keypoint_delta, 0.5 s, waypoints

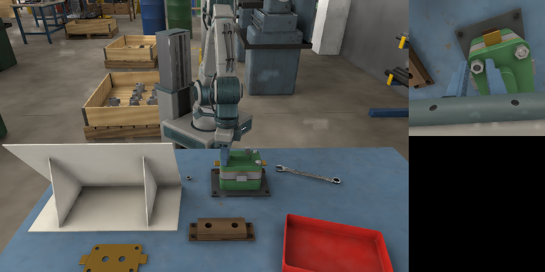R 58 511 726, 0 100 -1, 23 1 97, 24. Base. Camera 635, -1 51 86, 100 1 0

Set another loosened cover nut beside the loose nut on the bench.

R500500500503500524496499476
